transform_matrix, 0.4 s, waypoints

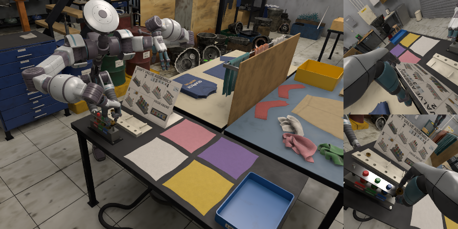R 814 -208 136, 0 0 -100, -29 96 0, 16, tips 20 33 154, 27 83 155, 9 56 88. L 637 193 344, 0 0 -100, -100 0 0, 119, tips 22 14 152, 30 -130 154, 6 -130 154. Base. Camera 1962 -606 941, -69 48 -53, 54 84 5
right matrix: -0.957 -0.290 0.002 0.814 -0.290 0.957 0.000 -0.208 -0.002 -0.001 -1.000 0.136; gripper: 0.016; thumb: 0.020 0.033 0.154; index: 0.027 0.083 0.155; middle: 0.009 0.056 0.088
left matrix: 0.000 -1.000 0.000 0.637 -1.000 0.000 0.000 0.193 0.000 0.000 -1.000 0.344; gripper: 0.119; thumb: 0.022 0.014 0.152; index: 0.030 -0.130 0.154; middle: 0.006 -0.130 0.154
base: 0.000 0.000 0.000

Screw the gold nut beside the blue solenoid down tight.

right matrix: -0.958 -0.288 0.004 0.814 -0.288 0.958 0.003 -0.208 -0.004 0.002 -1.000 0.136; gripper: 0.000; thumb: 0.007 0.047 0.153; index: 0.040 0.070 0.155
left matrix: -0.001 -1.000 0.000 0.637 -1.000 0.001 0.000 0.193 0.000 0.000 -1.000 0.344
